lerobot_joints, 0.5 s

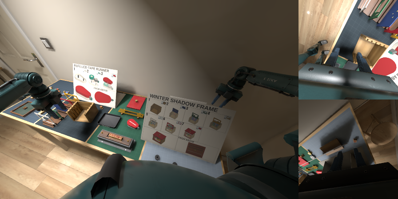R joints 99 84 -115 78 -73 75 -139, 395 -546 170, 4 20 -98, -78 -61 -15, 35. L joints 76 37 -73 52 76 -90 86, 598 351 176, -1 0 -100, 96 -29 -1, 54. Torso joints 495. Base. Head -17 43. Camera 109 -24 609, 70 -21 -68, -29 -96 0
{"right_j1.pos": 99.0, "right_j2.pos": 83.8, "right_j3.pos": -114.6, "right_j4.pos": 78.0, "right_j5.pos": -73.4, "right_j6.pos": 74.6, "right_j7.pos": -138.6, "right_grip.pos": 32, "left_j1.pos": 75.6, "left_j2.pos": 37.0, "left_j3.pos": -72.6, "left_j4.pos": 51.9, "left_j5.pos": 75.8, "left_j6.pos": -89.9, "left_j7.pos": 86.4, "left_grip.pos": 49, "t1.pos": 495.4, "forward.pos": 0.0, "left.pos": 0.0, "turn_left.pos": 0.0, "pan.pos": -16.9, "tilt.pos": 43.0}

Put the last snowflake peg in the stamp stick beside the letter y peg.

{"right_j1.pos": 85.3, "right_j2.pos": 82.6, "right_j3.pos": -119.4, "right_j4.pos": 78.3, "right_j5.pos": -67.9, "right_j6.pos": 56.9, "right_j7.pos": -133.7, "right_grip.pos": 32, "left_j1.pos": 75.6, "left_j2.pos": 37.0, "left_j3.pos": -72.7, "left_j4.pos": 51.9, "left_j5.pos": 75.8, "left_j6.pos": -89.9, "left_j7.pos": 86.4, "left_grip.pos": 49, "t1.pos": 495.4, "forward.pos": 0.0, "left.pos": 0.0, "turn_left.pos": 0.0, "pan.pos": -16.9, "tilt.pos": 43.0}
